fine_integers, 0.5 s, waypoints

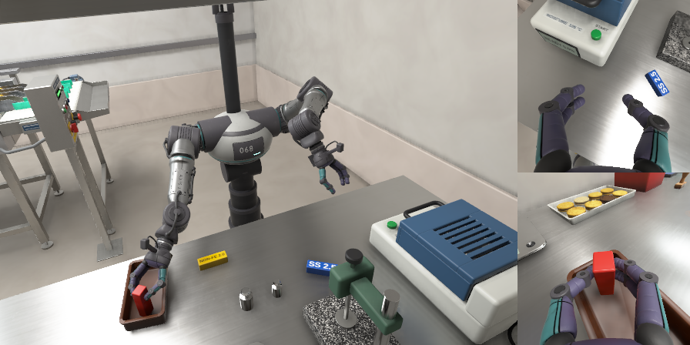R 544 -398 59, 69 -60 -42, -65 -76 1, 15, tips 0 -13 96, 8 14 97, -8 14 97. L 491 97 139, 59 24 -77, 38 -93 0, 40, tips 0 26 96, 8 -25 97, -8 -25 97. Camera 1044 -317 593, -80 30 -52, 38 92 -6
54356,-39809,5912,22189,-8210,14172,1539,0,-1273,9600,760,1397,9670,-760,1396,9671,49091,9736,13914,-27838,-5410,-10024,3999,0,2601,9603,760,-2532,9716,-760,-2526,9669

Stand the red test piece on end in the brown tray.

54364,-39816,6036,22187,-8214,14173,1985,0,-1551,9637,760,1633,9685,-760,1632,9686,49085,9748,13918,-27839,-5412,-10025,4028,0,2643,9600,760,-2559,9718,-760,-2512,9639
